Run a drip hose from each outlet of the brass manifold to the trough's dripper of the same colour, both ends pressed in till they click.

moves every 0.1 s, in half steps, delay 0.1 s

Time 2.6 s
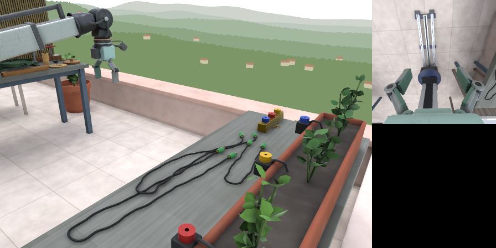C523 R423568520500600500578500438096e405516504

hold
B503500500
B509500500
B518500500
B528500500
B537500500
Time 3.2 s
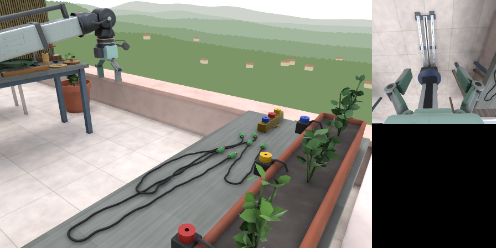C523 R427568525500600500578500438096e409516509

B545500500
B552500500
B558500500
B563501500
B567501500
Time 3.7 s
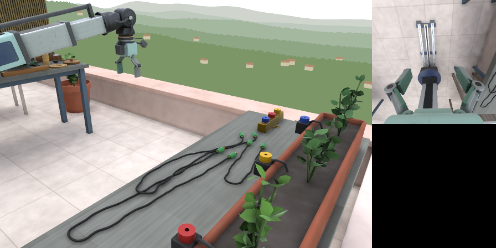C523 R445568548500600500578500438096e427516531

B570500500
B571500500
B570500500
B569500501
B567500500
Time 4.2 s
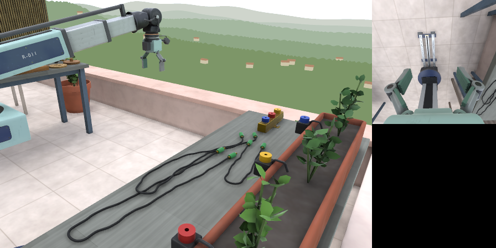C523 R468568577500600500579500438096e450516561

B563500500
B558500500
B551500500
B544500500
B537500500
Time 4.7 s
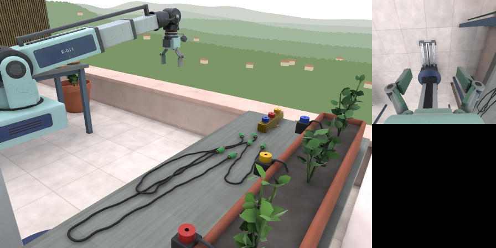C523 R486568601500600500579500438096e468516584

B529500500
B519500500
B509500500
hold
hold
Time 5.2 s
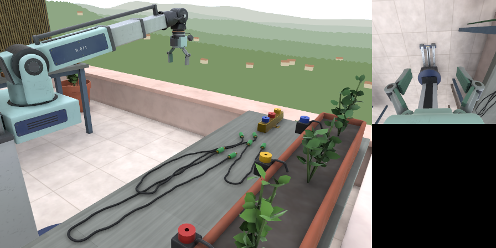C523 R492568608500600500579500438096e474516591

hold
hold
R500500500500506500500
R500500500500534500500
R500500500500568500500
R500500500500602500500
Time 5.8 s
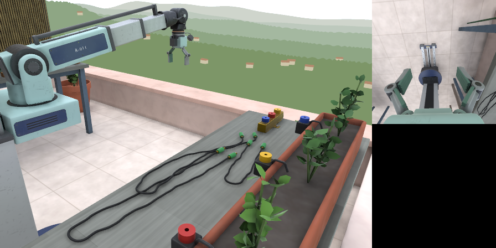C523 R492568607500600500572500431096e474516591

R500500500500624500500
R500500500500636500500
R502500498500634500497
R511504483500598502500
R526508464502558504490
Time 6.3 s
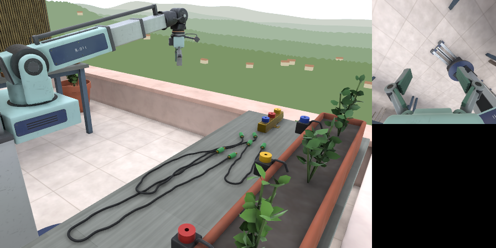C523 R492568607500600500492500400095e474516591

R546514435503536510500
R562520410505532516494
R573524394507536520500
R577526389508540525493
R579526387510542525500
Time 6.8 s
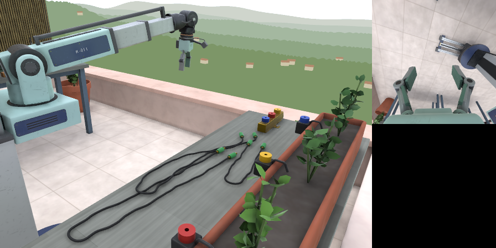C523 R503571592491599504462500407076e490520573

R579526387513542523494
R577526385515542521500
R577526385515542521493
R577526385517542521500
R577528387517542519494
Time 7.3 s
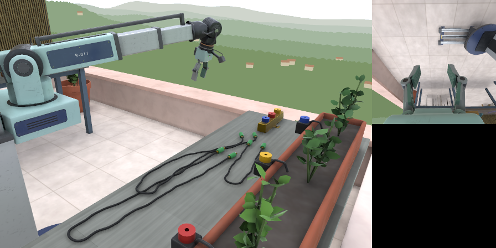C523 R519577568477596519436500423058e511526545

R577530387519542517500
R577530387519542515495
R577530385521542515500
R575530384523542513500
R575530384523544513500
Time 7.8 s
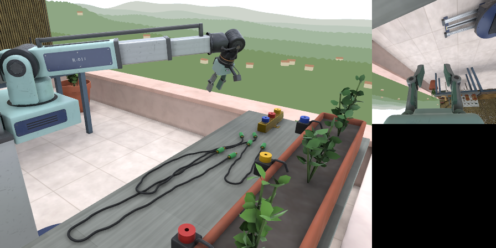C523 R536583544475588540416500446046e527536514

R573532386523544511500
R575534386523542509500
R573534386526542508500
R573536386526542506500
R573538388526542506500
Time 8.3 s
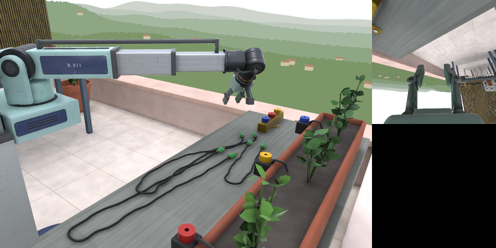C523 R551590520484577562403500475046e536547482

R571542390524542503500
R569544394524540501500
R555542413518530499500
R542536436512520499500
R524528465
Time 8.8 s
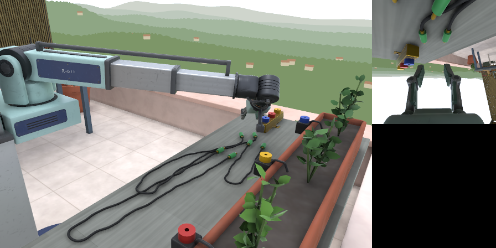C523 R565599498501565576400500502046e540560458

R511520485
R502514494
hold
hold
hold
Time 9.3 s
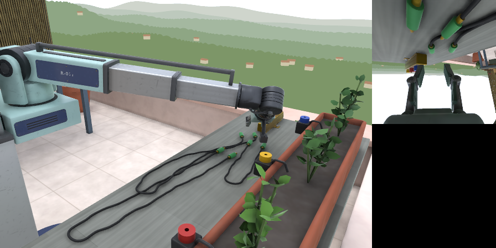C523 R567602495504564577400500505046e541563456

hold
R504518500500500500487
R506538500500500502484
R508556502
R506558502
R502548500498500500500
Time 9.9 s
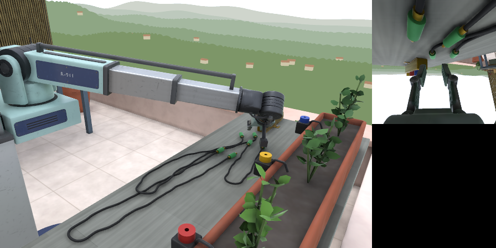C523 R568608495503564577400499505030e542570457

R500534500
hold
R500506500
hold
R500502500500500500470
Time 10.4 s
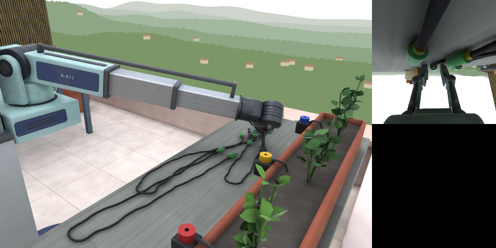C523 R568614495503565576400500505030e542573457

hold
hold
R500502500
hold
hold
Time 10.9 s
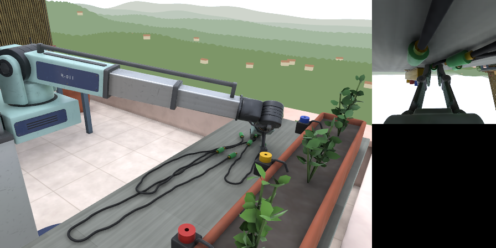C523 R568614495503565576400500505014e542573457

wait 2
R500490500
R498476496
R487456477496500500500
R475444452490498499500
R461440421480496501500
R452442399470494502500
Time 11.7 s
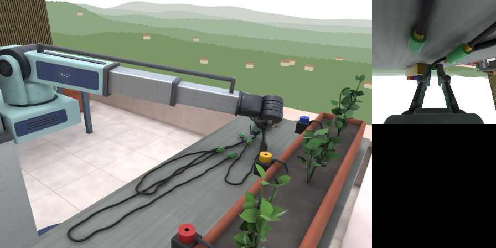C523 R566607491503567574400500504014e539564453

R447444385464494502500
R444450376460494502500
R442456374460494502500
R442458372460494502500
R442460372458494499500
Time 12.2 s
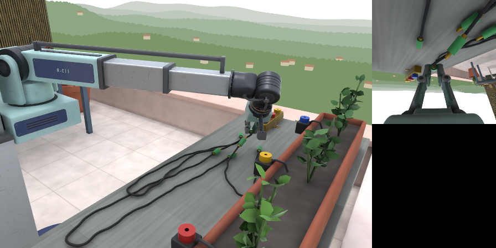C523 R555596466500584554400500500014e530546441

R442462372458492499500
R442464372458492499500
R442466370458494499500
R442468370458494499500
R440468370458494497500
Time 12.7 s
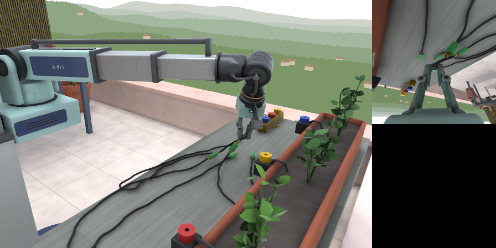C523 R542588439499596527400500496014e519534431

R440472370458492497500
R440472370458492497500
R440472370458494497500
R440474370458494497500
R440474370458494495500
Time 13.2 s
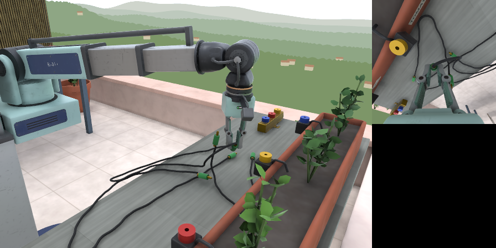C523 R530582412500600498400500491014e506527423

R440474370458494495500
R442476368458494495500
R442478368458494495500
R440480368458492495500
R440480370458492493500
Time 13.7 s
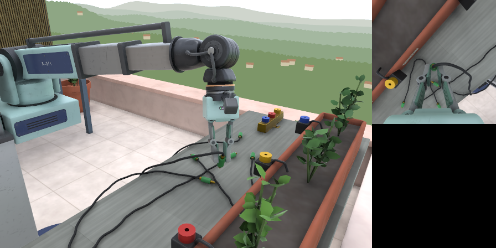C523 R517577384504595469401500486014e492526413

R440480370458492493500
R440482368458494493500
R440486370460494494500
R444488376464496494500
R454496401474496494500
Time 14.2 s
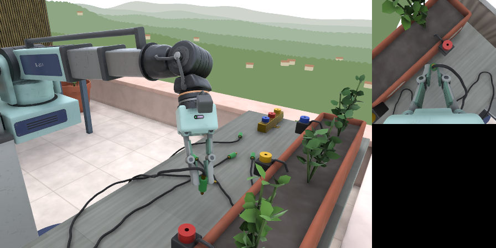C523 R505573357511582444402500481014e477530403

R468502430
R482510463
R493512484
R498512496
hold
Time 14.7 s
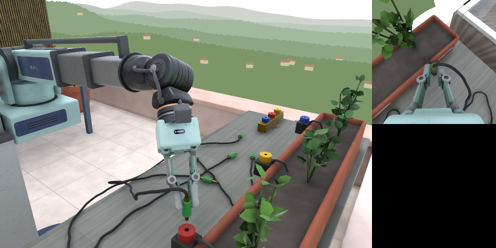C523 R499574345513576437402500480014e473533397

hold
hold
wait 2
R500504496
R500508492
R500512492
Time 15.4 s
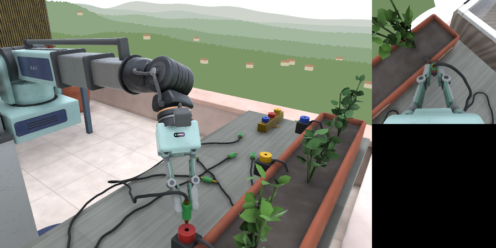C523 R499575344513577437402500480014e473534397

R500512496
R500512500
R500514500
R500518500
R500522500
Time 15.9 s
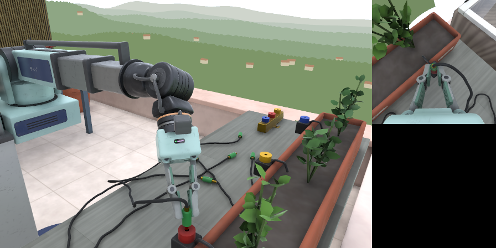C523 R499578344513576437402500480014e473536396

R500526500
R500532498504500502500
R500534498
R500536498
R500536498
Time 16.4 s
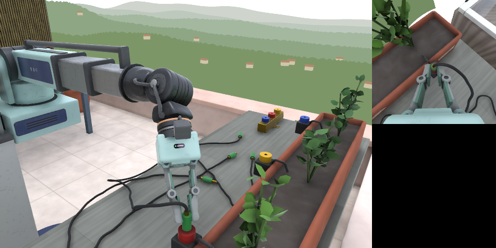C523 R499580344513576436402500480014e473539396

hold
R500518498
R500506498
R500498500504500500500
R500494500502500500500
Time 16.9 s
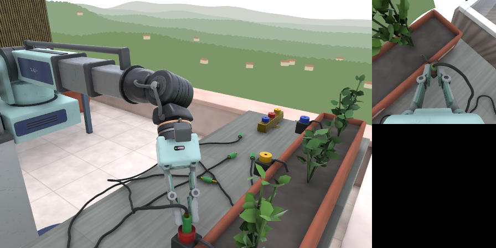C523 R499581344513576437402500480014e473539396

hold
hold
R500494500500500500532
hold
hold
hold
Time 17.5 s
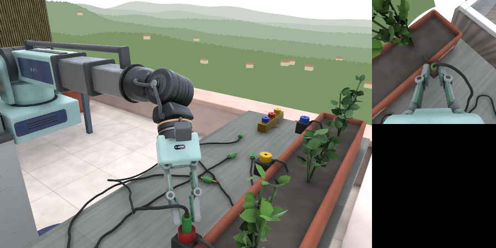C523 R499580344513577437402500480042e473538396

R500500502
R497494510
R497486522
R493476544502500500500
R494472566508498502500
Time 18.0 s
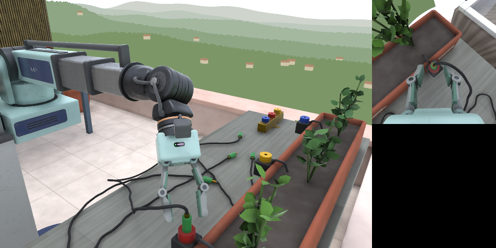C523 R499578346513577437402500480046e472536399

R498480592522496505500
R503492612534494508500
R508506625542492509500
R512514629545490511500
R514518629547490513500
